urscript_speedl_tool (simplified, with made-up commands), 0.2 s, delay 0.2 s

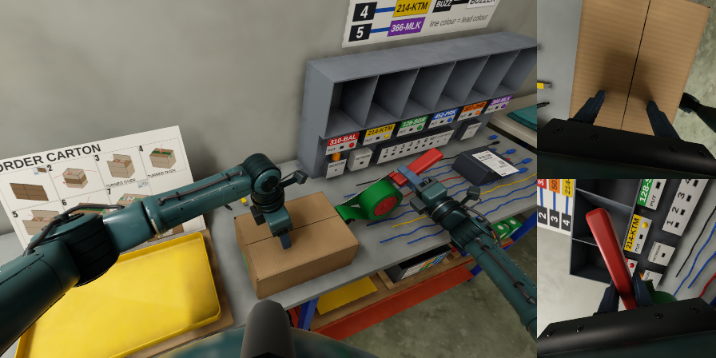R 363 484 523, -35 0 94, 46 87 17, 24. L 27 541 379, 20 98 8, 35 0 -94, 73. Base. Head 0 44. Camera 659, 0 69 72, 100 0 0

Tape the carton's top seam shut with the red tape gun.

right: speedl(in_tool([0.016, -0.062, 0.002, -0.01, -0.02, -0.29]), a=5)
right: rq_move(255)
left: speedl(in_tool([0.000, 0.000, 0.000, 0.00, 0.00, 0.00]), a=5)
left: rq_move(89)
set_base([0.000, 0.000, 0.00])
set_head([0.00, 0.00])
